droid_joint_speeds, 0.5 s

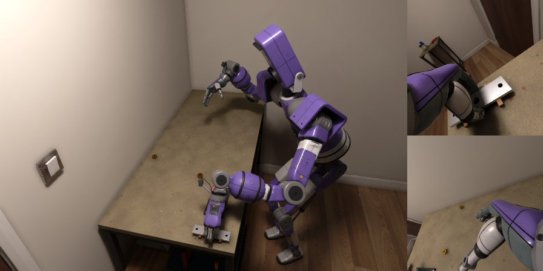R joints 23 55 49 137 -93 92 -86, 393 -296 267, 30 81 -51, 73 -54 -42, 96, tips 15 -12 123, 21 106 124, 4 106 125, -13 107 122. L joints 67 35 -25 88 8 -100 71, 589 365 24, 0 0 -100, -50 -86 0, 35, tips 15 -22 124, 24 -71 125, 6 -72 125, -10 -41 64. Torso joints 376. Base. Camera 744 1070 975, -17 -81 -56, -97 24 -5

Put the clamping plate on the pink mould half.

[0.00, 0.00, 0.00, 0.00, 0.00, 0.00, 0.00, 0.00, 0.000, 0.000, 0.000, 0.000, 0.000, 0.000, 0.000, 0.000, 0.000, 0.000, 0.000, 0.000, 0.06, 0.03, 0.01, 0.07, 0.04, -0.09, -0.03, 0.80, 0.002, -0.017, -0.006, -0.001, 0.013, -0.004, -0.002, 0.011, -0.004, 0.000, 0.000, -0.009, 0.000, 0.000, 0.000, 0.000]
